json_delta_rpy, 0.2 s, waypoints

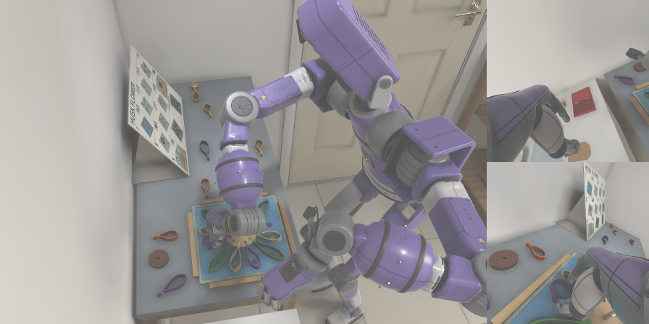R 536 -18 49, 23 -1 -97, -1 -100 1, 15, tips 15 26 124, 15 68 125, 7 45 63, -10 43 56. L 498 283 221, 0 1 -100, -100 -1 0, 20, tips 15 -22 124, 15 -71 125, 7 -43 74, -10 -40 66. Base. Camera 742 635 1106, -29 -61 -74, -90 43 -1

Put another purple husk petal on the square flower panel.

{"right": {"position": {"x": 3.4, "y": -0.2, "z": -8.7}, "rotation": {"roll": 0.1, "pitch": 5.7, "yaw": 0.0}, "grip": 0.00, "thumb": {"thumb_x": -0.2, "thumb_y": 6.8, "thumb_z": -1.4}, "index": {"index_x": 0.6, "index_y": -6.7, "index_z": -1.5}, "middle": {"middle_x": 0.0, "middle_y": 0.0, "middle_z": -0.1}, "ring": {"ring_x": 0.0, "ring_y": 0.0, "ring_z": -0.1}}, "left": {"position": {"x": 0.1, "y": -0.1, "z": -0.1}, "thumb": {"thumb_x": 0.1, "thumb_y": 0.2, "thumb_z": 0.0}, "index": {"index_x": 0.0, "index_y": 0.1, "index_z": 0.0}, "middle": {"middle_x": 0.0, "middle_y": -0.1, "middle_z": 0.2}, "ring": {"ring_x": 0.0, "ring_y": -0.3, "ring_z": -0.4}}}
